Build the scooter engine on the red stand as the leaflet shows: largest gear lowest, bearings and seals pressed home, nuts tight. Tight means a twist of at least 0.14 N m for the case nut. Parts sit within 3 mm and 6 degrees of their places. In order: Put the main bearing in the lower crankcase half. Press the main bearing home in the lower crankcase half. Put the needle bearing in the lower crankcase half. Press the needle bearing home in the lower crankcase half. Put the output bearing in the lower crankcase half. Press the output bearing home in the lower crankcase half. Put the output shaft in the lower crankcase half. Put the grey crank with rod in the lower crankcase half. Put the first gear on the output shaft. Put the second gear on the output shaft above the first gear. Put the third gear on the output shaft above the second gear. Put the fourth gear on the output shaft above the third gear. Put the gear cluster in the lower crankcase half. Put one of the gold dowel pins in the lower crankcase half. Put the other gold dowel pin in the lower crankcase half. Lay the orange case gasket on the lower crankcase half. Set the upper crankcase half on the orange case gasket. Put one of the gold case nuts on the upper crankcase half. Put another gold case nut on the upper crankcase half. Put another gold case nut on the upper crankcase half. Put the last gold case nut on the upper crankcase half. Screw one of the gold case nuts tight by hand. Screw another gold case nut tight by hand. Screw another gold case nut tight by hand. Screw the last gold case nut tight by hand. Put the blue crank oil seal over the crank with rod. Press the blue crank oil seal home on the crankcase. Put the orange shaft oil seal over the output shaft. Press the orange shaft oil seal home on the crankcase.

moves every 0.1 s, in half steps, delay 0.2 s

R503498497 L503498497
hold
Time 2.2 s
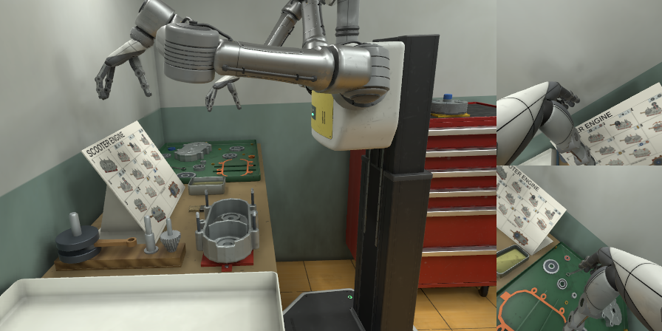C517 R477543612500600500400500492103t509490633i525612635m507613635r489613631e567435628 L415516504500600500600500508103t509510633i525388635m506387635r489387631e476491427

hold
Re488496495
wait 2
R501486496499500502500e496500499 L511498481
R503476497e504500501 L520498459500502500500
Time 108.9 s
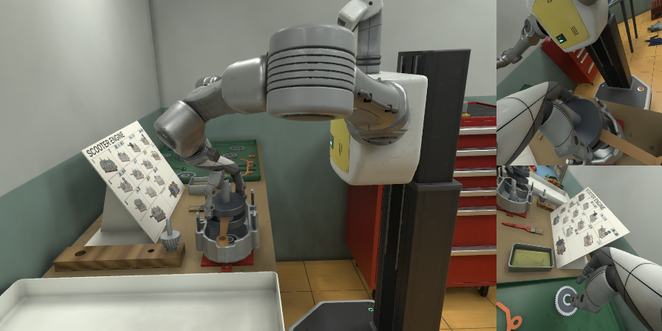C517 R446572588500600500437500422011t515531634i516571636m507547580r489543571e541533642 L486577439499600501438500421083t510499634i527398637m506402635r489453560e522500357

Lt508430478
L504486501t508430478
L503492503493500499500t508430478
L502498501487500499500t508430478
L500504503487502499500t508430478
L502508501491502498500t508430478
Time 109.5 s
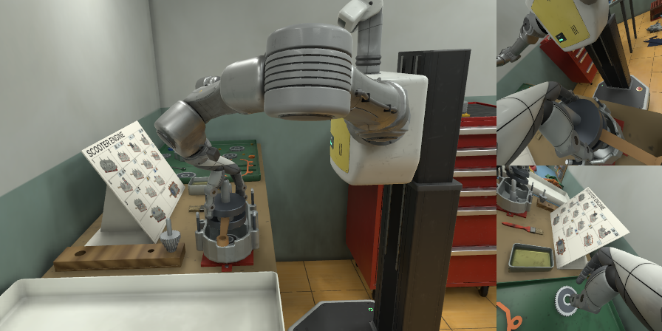C517 R446572588500600500437500422011t515531634i516571636m507547580r489543571e541533642 L486578439499600497438497421083t510499634i527398637m506402635r489453560e520500359

L504508501496500499500t508430478
L504502501t508430478e491500508
L504492501t508430478e493496508
Lt508430478e493498505
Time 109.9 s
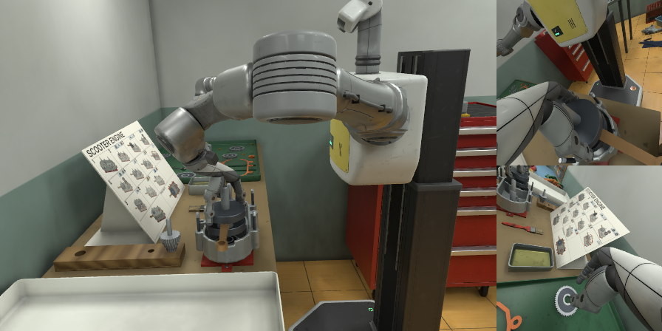C517 R446572588500600500437500422011t515531634i516571636m507547580r489543571e541533642 L486583439500600493438494422083t510499634i527398637m506402635r489453560e517502360

Lt508430478
Lt508430478
L503486500t508430478
Lt508430478
Lt508430478
Lt508430478
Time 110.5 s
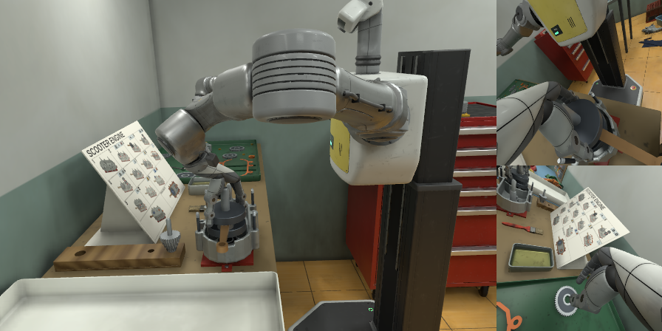C517 R446572588500600500437500422011t515531634i516571636m507547580r489543571e541533642 L486583439500600493438494422083t510499634i527398637m506402635r489453560e517502360

Lt508430478
Lt508430478
Lt508430478
L503490503t508430478
L502494501498500499500t508430478
L503496500t508430478
L503496500t508430478
L504496501t508430478
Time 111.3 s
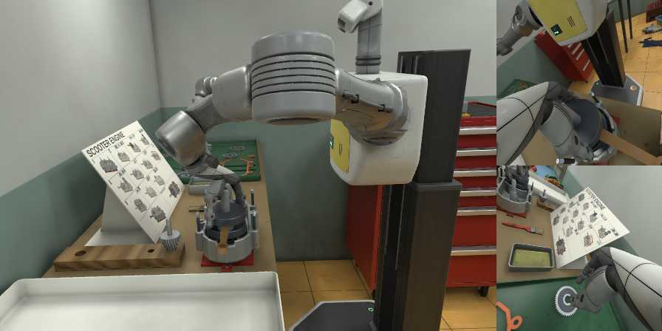C517 R446572588500600500437500422011t515531634i516571636m507547580r489543571e541533642 L486584439501600493438495422083t510499634i527398637m506402635r489453560e516502361

L504496501t508430478
L502494501t508430478
L502496501t508430478
L502496501t508430478
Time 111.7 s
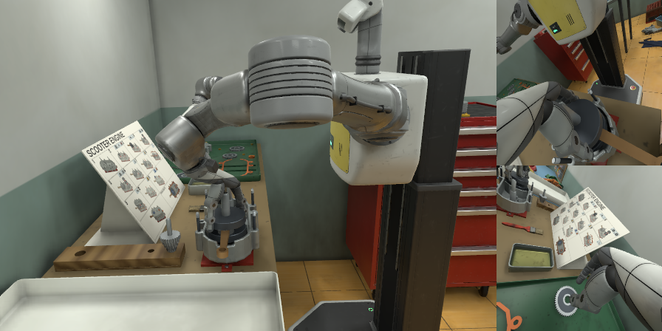C517 R446572588500600500437500422011t515531634i516571636m507547580r489543571e541533642 L486587439501600492438495422083t510499634i527398637m506402635r489453560e516504361

L504496501t508430478
L504494501t508430478
L503494500t508430478
L503498500t508430478
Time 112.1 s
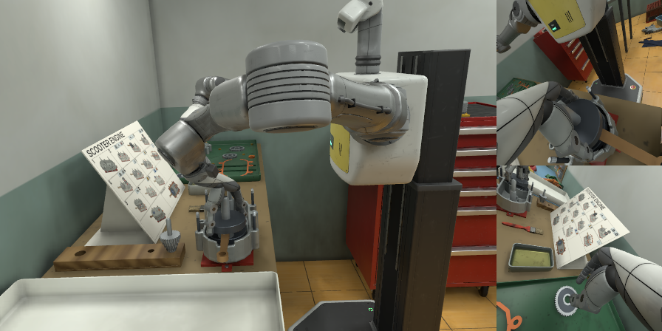C517 R446572588500600500437500422011t515531634i516571636m507547580r489543571e541533642 L486589439501600493438495422083t510499634i527398637m506402635r489453560e515505361

L503486500t508430478
Lt508430478
L503484503t508430478
Lt508430478
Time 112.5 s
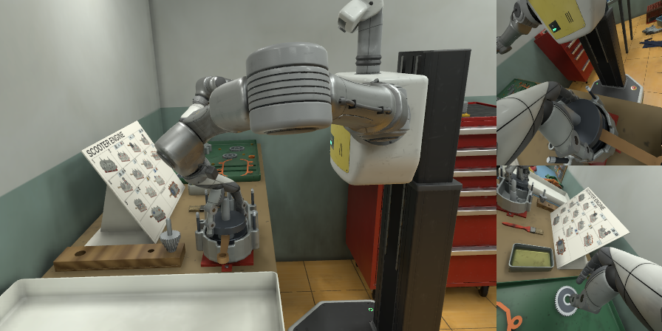C517 R446572588500600500437500422011t515531634i516571636m507547580r489543571e541533642 L486589439502600493438496422083t510499634i527398637m506402635r489453560e515505361

Lt508430478
Lt508430478
L503486500t508430478
Rt499495501i500506501m500500504 Lt508430478
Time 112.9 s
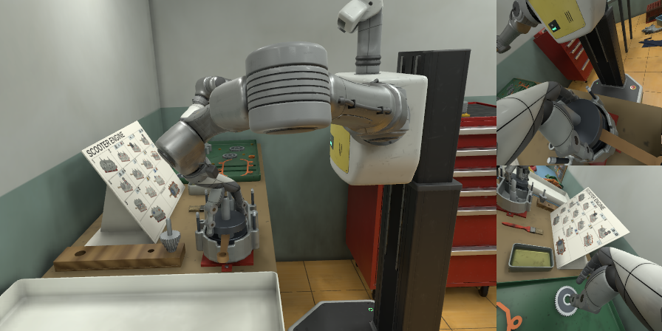C517 R446572588500600500437500422011t515531634i516571636m507547580r489543571e541533642 L486589439501600493438495422083t510499634i527398637m506402635r489453560e515505361

Rt497483502i500519502m499502521 Lt508430478
Rt495470501i506532501m498523544 Lt508430478
Rt495467498i506530498m497554547 Lt508430478
Rt496476497i507521497m501561529 Lt508430478
Ri505510498m502538507 Lt508430478
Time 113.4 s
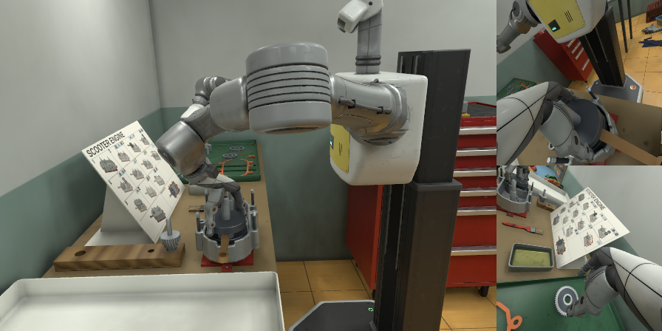C517 R446572588500600500437500422069t510501636i521603637m505571627r489543571e541533642 L486589439501600493438495422083t510499634i527398637m506402635r489453560e515505361

Rm502517500 Lt508430478
Lt508430478
R500498500 L503498500t505444489i498524501m500525495
R489508501 Lt501480500i499508501m500509499
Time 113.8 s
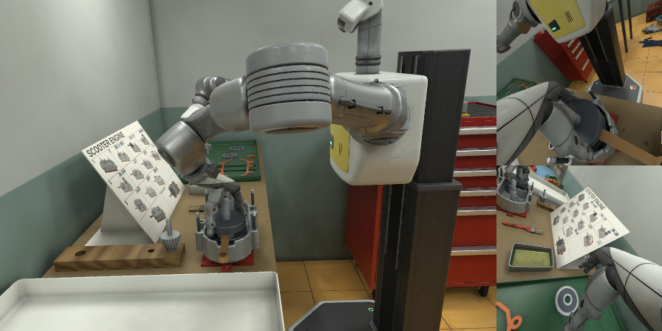C517 R446572588500600500437500422103t509490633i525611635m506612635r489543571e541533642 L486589439501600493438495422083t510499634i527398637m506402635r489453560e515505361

R476522500 L504494501t500501500i500500501m500500501
R469540499499502502500 L504476501
R469554502 L503454503497498503500t500499500i500500501m500500499
R475558502499504502500 L503438500499490502500t500499501i500501500m500502499
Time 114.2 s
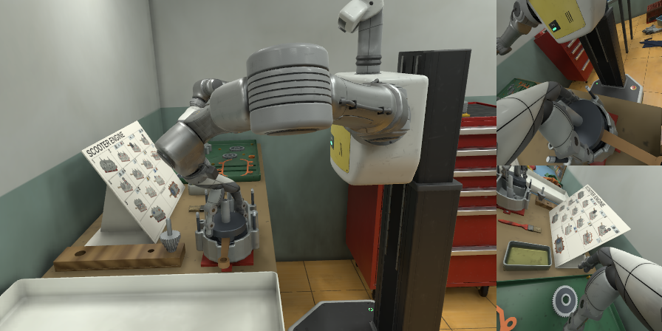C517 R442577588500600500437500422103t509490633i525611635m506613636r489543571e537537640 L486588439501600493438495422090t510503634i527395637m506398636r489453560e516505360

R476554500t501504501i501500500m500498500 L503434497500482500500t500502500i500498499m500500499
R480546499500502503500i500501500m500499500 L504432495502472501500t499505500i500494498m500494500r500502503e536466486
R486538498t500508502i500499500m500497500r500500499 L501428493502464501500i499491498m501491500r500501505e544466483
R490526499500502503500t500501500i500501500m500499500r499500500 L494432482502462501500t500503500i499490497r500501506e550472480
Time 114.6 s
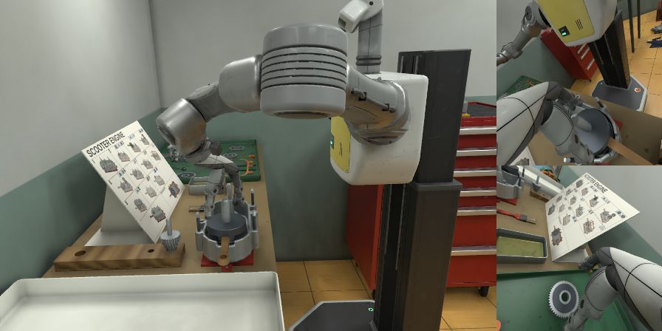C517 R436589589500600499435499424102t509493634i526610636m506612636r489543571e534544637 L486574439501600493448494415089t510504634i526399638m506398635r489454561e522498358

R494518500i500499500r499500500 L486442467502460501500r500501506e554480478
Rt500506501i500497501m500497500r500500499 L481460457502460501500t500501500i500496499r500501505
R501500498t500499500i500499500m500499500r501500500 L481476455502462501500i500497499r500502504
Rm500499500 L480484453502462501500
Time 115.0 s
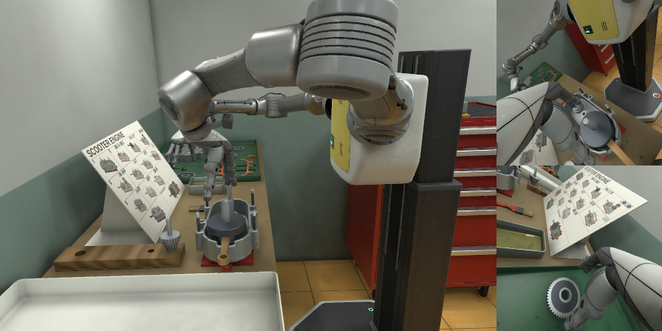C517 R434593589499600499435498424097t510496634i526609636m506610636r489543571e533547636 L483562433501600494475495403099t509507634i525393636m507391635r489455569e534493353

R501498498i500500499 L478490449500460503500
L478492443500460503500
L476496439500462503500
L476498442500462503500
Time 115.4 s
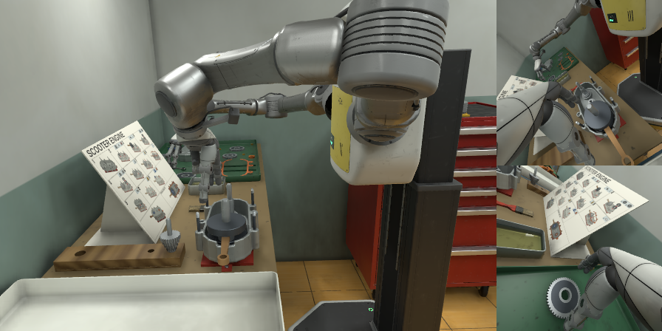C517 R434594589499600499435498424098t509494634i526608635m506609636r490543571e533547636 L479560424502600495500495400100t509507634i525390636m507391635r489457571e541494350

L481498446502460501500
L486498446502460501500
L489498443500462503500
L492498440500462503500
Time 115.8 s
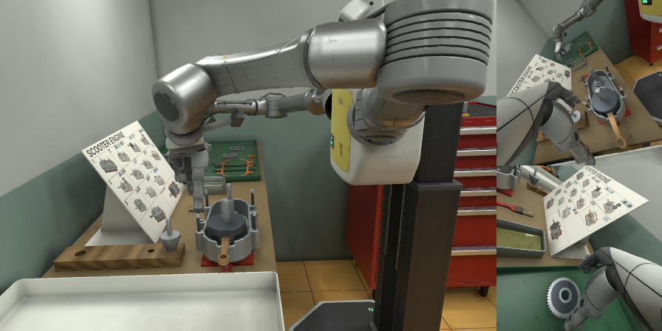C517 R434593589498600499435498424098t509494634i526608635m506609636r490543571e533547636 L474560411502600497531497405100t509507634i525390636m507391635r489457571e553495346

L494498437499460502500
L498498432499460502500
L501498432500462503500
L504498429500462503500
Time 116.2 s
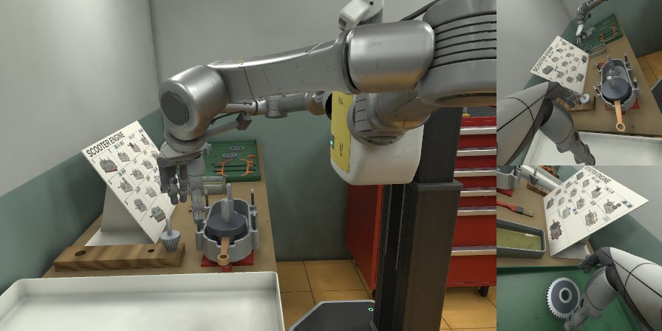C517 R434593589498600499435498424098t509494634i526608635m506609636r490543571e533547636 L472560397502600498557497418100t509507634i525390636m507391635r489457571e563496344

L506498426500460503500
L510498421500460503500
L514498420500462503500
L514498420499464502500
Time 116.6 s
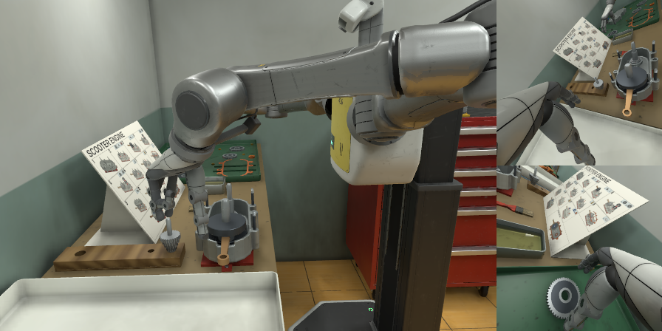C517 R434593589498600499435498424098t509494634i526608635m506609636r490543571e533547636 L473560382501600499578499438100t509507634i525390636m507391635r489457571e575497343

L516498421499464502500e541508501
L516498429500468503500
L517498438500472503500
L515498452500478500500
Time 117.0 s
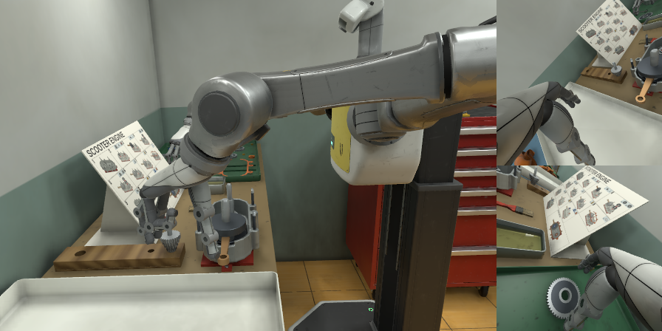C517 R434593589498600499435498424098t509494634i526608635m506609636r490543571e533547636 L475560367500600500590500457100t509507634i525390636m507391635r489457571e582497343

L510496464500482500500
L507498477499488502500
L506498484499492502500
hold
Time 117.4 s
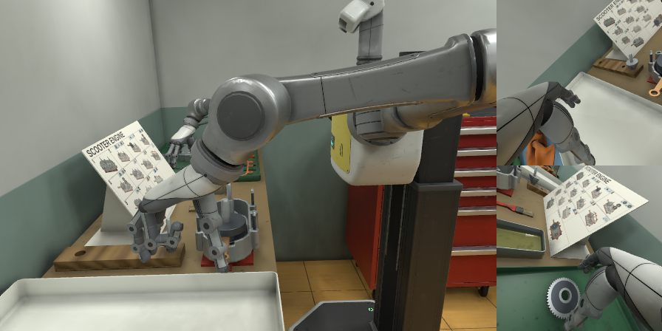C517 R434593589498600499435498424098t509494634i526608635m506609636r490543571e533547636 L477560357499600500596501472100t509507634i525390636m507391635r489457571e589497344

hold
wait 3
R502498501 L502500501
hold
hold
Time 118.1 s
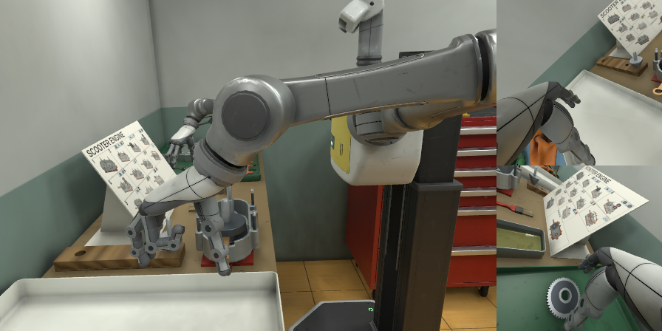C517 R434593589498600499435498424098t509494634i526608635m506609636r490543571e533547636 L478560356499600500597501474100t509507634i525390636m507391635r489457571e589497344

hold
R503512503
R504528501
R503538500
R502540501
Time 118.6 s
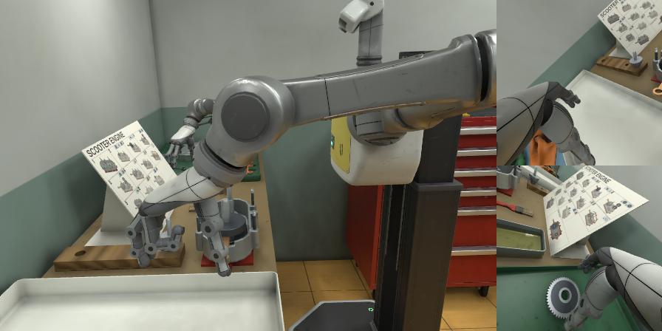C517 R434594589498600499435498424098t509494634i526608635m506609636r490543571e533548636 L478560356499600500597501474100t509507634i525390636m507391635r489457571e589497344

R502536501
R503528500500500500500
R503520500
R503514500
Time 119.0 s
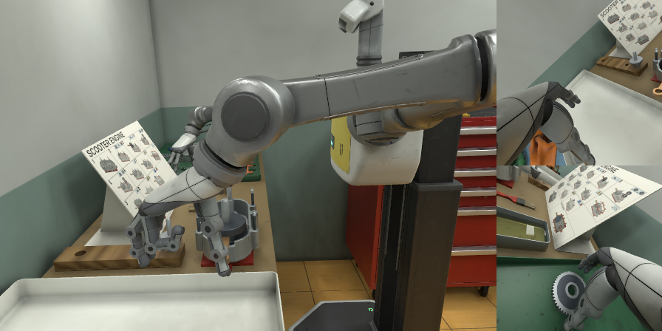C517 R434603589499600499435498424098t509494634i526608635m506609636r490543571e533552635 L478560356499600500597501474100t509507634i525390636m507391635r489457571e589497344

R502508501
R502502501
hold
hold
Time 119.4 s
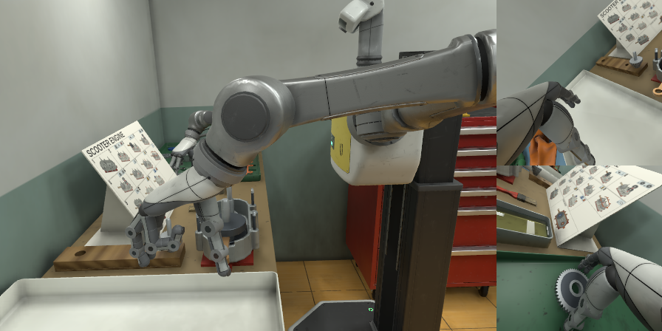C517 R434606589499600499435498424098t509494634i526608635m506609636r490543571e533554635 L478560356499600500597501474100t509507634i525390636m507391635r489457571e589497344

R502500501
R502504501
R503506500
R503508500
Rt500502500i500495500m501497500
R502508501t501504500i500494500m501495500
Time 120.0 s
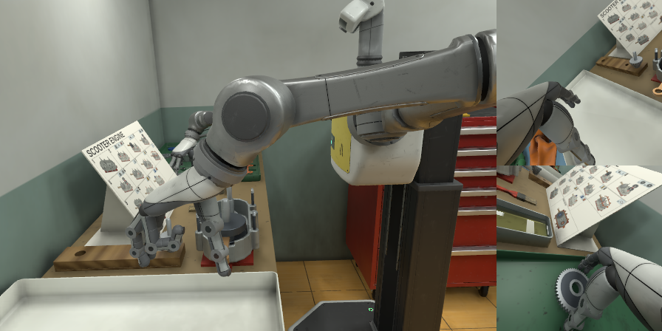C517 R434606589498600499435498424098t509494634i526608635m506609635r490543571e533554635 L478560356499600500597501474100t509507634i525390636m507391635r489457571e589497344

R502510501i500494500
Rt501506500i500494500m500494500
Rt501507501i500494501m500494501
Rt501508501i500499500m500493501
Rt501508501m500494501
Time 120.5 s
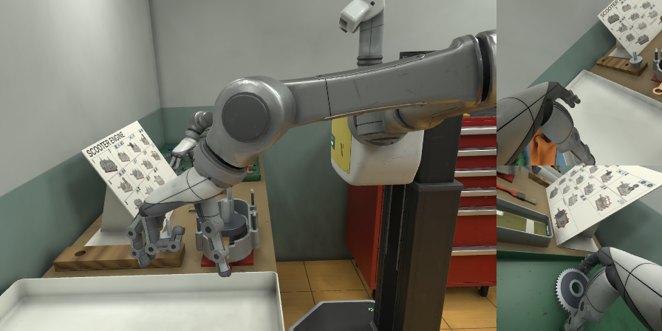C517 R434606589498600499435498424093t509494633i526600635m507606634r490543571e533554635 L478560356499600500597501474100t509507634i525390636m507391635r489457571e589497344

R504512501
Rt501508501m500494500
hold
Rm500494501
R503510500t501508501m500494501
hold
R503512503
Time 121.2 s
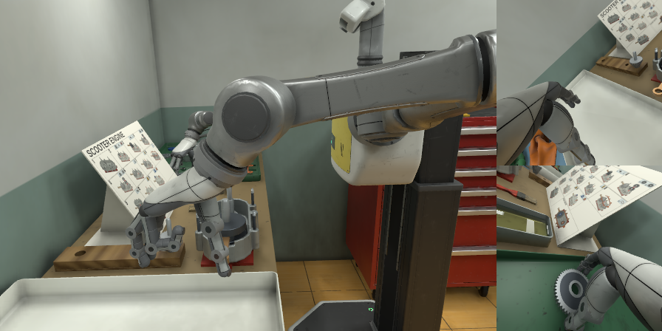C517 R434606588498600499435498424086t510498633i526599635m507601635r490543571e533554634 L478560356499600500597501474100t509507634i525390636m507391635r489457571e589497344

Rm500495500
Rm500495500
Rt501507500m500495500
Rm500495500
Rt501507501m500495501
Rt500506501i500497501m500497501
Rt501514501i500493501m500493500r500500498
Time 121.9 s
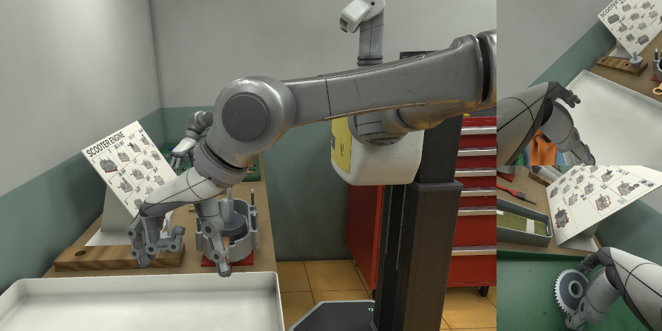C517 R434606589499600500435499424082t510500633i526599635m507598635r490543571e533554634 L478560356499600500597501474100t509507634i525390636m507391635r489457571e589497344

R504512501t501523500i499489500m500490499r500500497
Rt501525500r500500497
Rt501525500i499490500m500490499r500500497
Rt501525499i499490500r500500497
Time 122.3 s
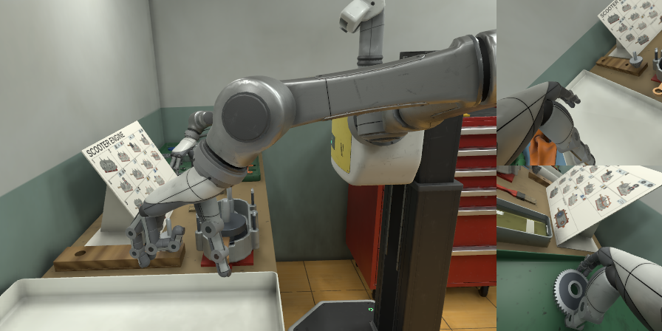C517 R434606589499600499435499424079t510501633i526596636m507596635r490543569e533554634 L478560356499600500597501474100t509507634i525390636m507391635r489457571e589497344

Rt501525499r500500497
Rt501525499r500500497
R502492501t501532499i499486500m500486499r500501497
R503478500497498500500t502533498i499485500r500501497
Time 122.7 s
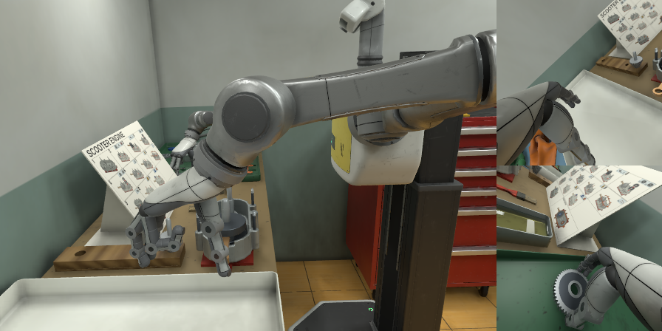C517 R434606589499600499435499424078t511501633i526596635m507596635r490543565e533554634 L478560356499600500597501474100t509507634i525390636m507391635r489457571e589497344

R503452500499494502500t501533498m499485499
R504422501499488502500t501532498i498484500m499484498r499501498
R503396500500484500500t501532498
R503384497500482500500t501532498r500502499
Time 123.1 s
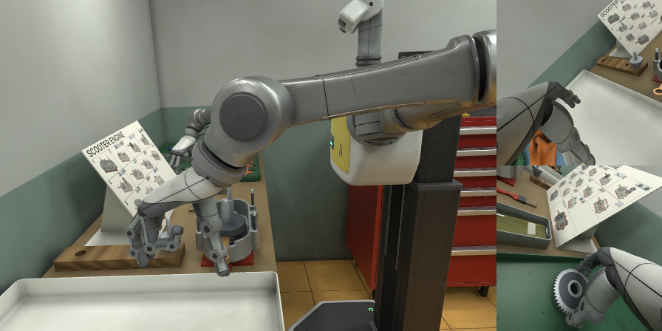C517 R434603589499600499436498423077t511503634i526597635m507596635r490544562e533552635 L477560356499600500597501474100t509507634i525390636m507391635r489457571e589497344

R507386485500482500500t501532498m501485498
R517394465498482499500t501532498r500501500
R527412444498480499500t501532498
R536436425500476500500t501532498 L503498500
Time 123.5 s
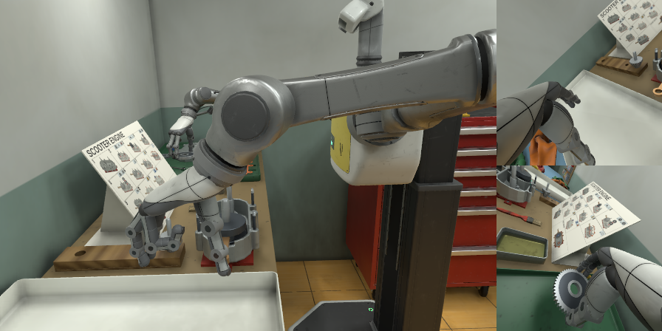C517 R435581588499600499446498416077t511502634i526597636m506596635r489546560e530543635 L478560356499600500597501474100t509507634i525390636m507391635r489457571e589497344

R542462412500472500500t501532498e476488487
R546480405498470499500t501532498
R548490402498472499500t501532498
R548494399497476500500t501532498
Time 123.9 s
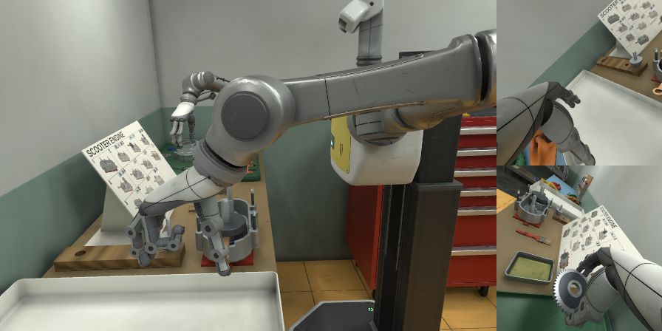C517 R443567571499600499463499407077t511502634i526597636m507596635r489547560e525538633 L478560356499600500597501474100t509507634i525390636m507391635r489457571e589497344

R548496399497478500500t501532498
R550496397498480499500t501532498
R551496399498480499500t500532498
R551496399500480500500t500532498
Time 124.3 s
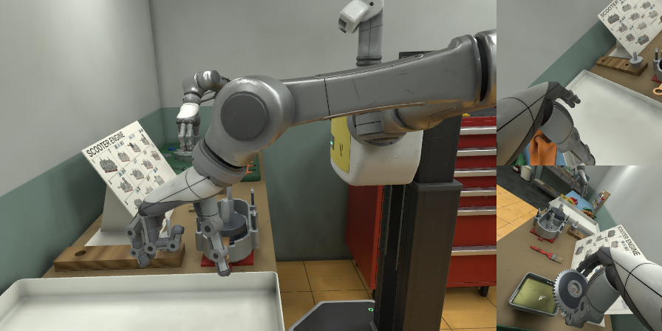C517 R452567550499600498480498402077t511502634i526597636m507596635r489547560e518541628 L478560356499600500597501474100t509507634i525390636m507391635r489457571e589497344

R550494400499480502500t500532498
R548494399497480500500t500532498
R548496399498478499500t500532498
R550496400498478499500t500532498
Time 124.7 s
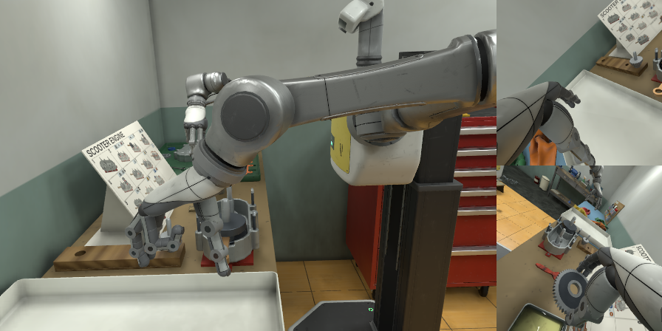C517 R461567531499600499493498400077t511502634i526597636m507596635r489547560e511543622 L478560356499600500597501474100t509507634i525390636m507391635r489457571e589497344

R550494400497480500500t500532498
R550494400497480500500t500532498
R550496400498480499500t500532498
R548496402500480500500t500532498
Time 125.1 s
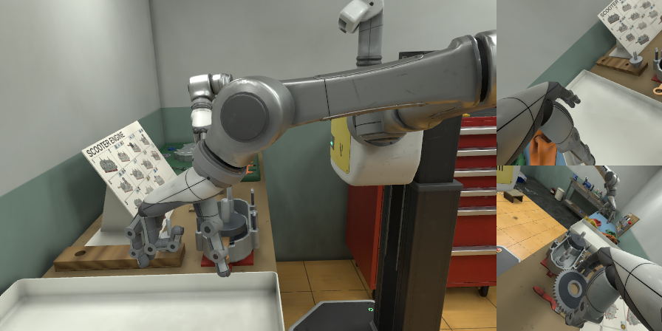C517 R472566506500600498510498401077t511503634i526597636m507596635r489547560e498546606 L478560356499600500597501474100t509507634i525390636m507391635r489457571e589497344

R546494408499482502500t500532498
R542494418497484500500t500532498
R535498435497484500500t500532498
R526502451497486500500t500532498
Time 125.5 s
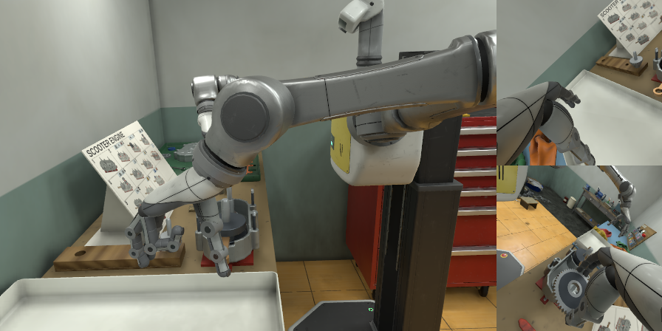C517 R482566486500600498524498403077t511503634i526597636m507596635r489547560e488546589 L478560356499600500597501474100t509507634i525390636m507391635r489457571e589497344

R518508468498490499500t500532498
R509514484500494500500t500532498
R507514495t500532498i498483500
R504508501t500532498
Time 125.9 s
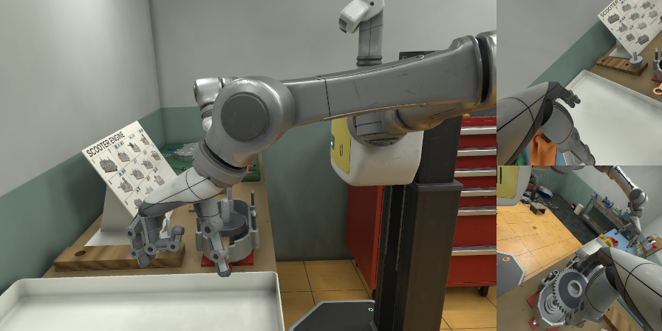C517 R486568476501600498532498405077t511503634i526597636m507596635r489547560e486548581 L478560356499600500597501474100t509507634i525390636m507391635r489457571e589497344

R503500503497500500500t500532497
Rt500532497
Rt500532497
Rt500532497i497483499
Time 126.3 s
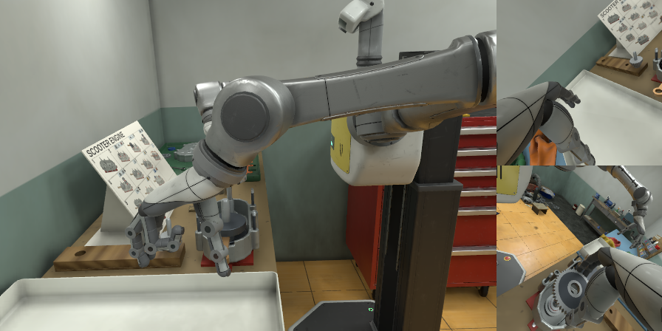C517 R487570475501600497533497406077t511502634i526597636m507596635r489547560e486549581 L478560356499600500597501474100t509507634i525390636m507391635r489457571e589497344

Rt500532497
Rt500532497
Rt500532498m501485498
Rt499532498
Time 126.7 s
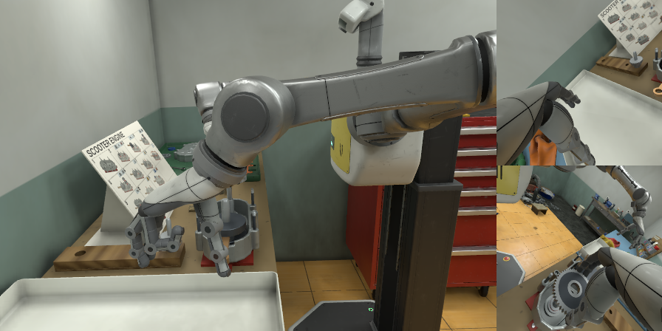C517 R487570475501600497533497406077t511502634i526596636m507596635r489547560e486549581 L478560356499600500597501474100t509507634i525390636m507391635r489457571e589497344

Rt499532498
Rt499532498
R502496501t499533498
R497504500503500500500t499533498i498484500
R494514500506500500500t499533498
R496524499t499533497
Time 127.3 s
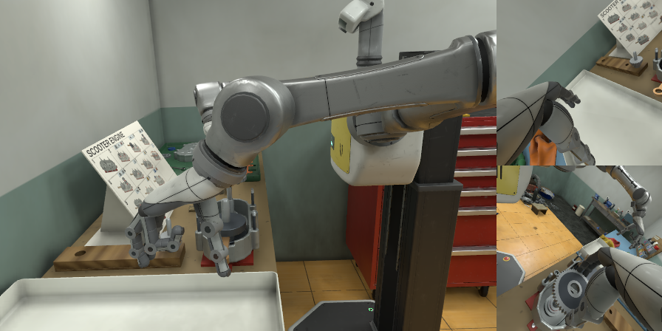C517 R486570475501600497533497406077t511502634i526596636m507595635r489547560e486549581 L478560356499600500597501474100t509507634i525390636m507391635r489457571e589497344

R500530500t499532497
R502532501t499532497
R503528503500500500500t499532497
R503524503t499532497
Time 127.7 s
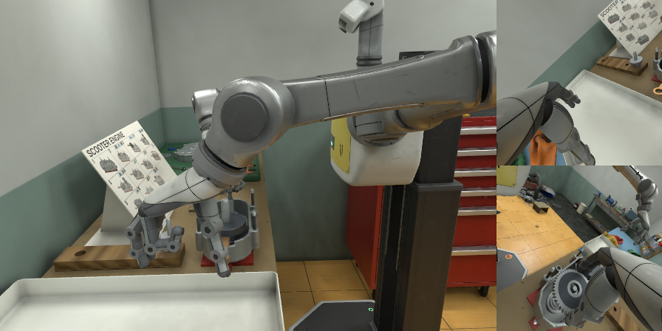C517 R485576475501600500533499406077t511502634i526596636m507596635r489547560e486551580 L478560356499600500597501474100t509507634i525390636m507391635r489457571e589497344

R502520501t499532497
R502512501t499532497
R502508501t499532497
Rt499532497
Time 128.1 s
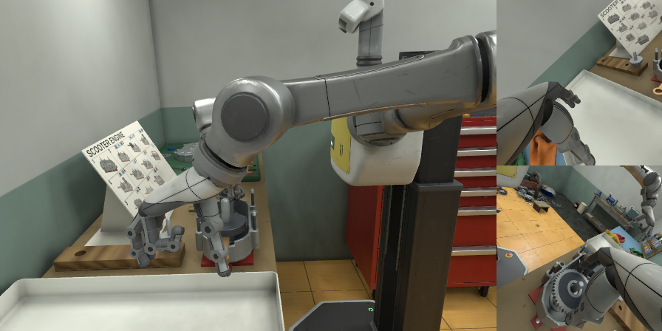C517 R485582475502600500533499406077t511502634i526596636m507596635r489547560e488555581 L478560356499600500597501474100t509507634i525390636m507391635r489457571e589497344

Rt499532497
R503496503t499532497
Rt499532497
Rt499532497
Rt499532497
R502498501t499532497
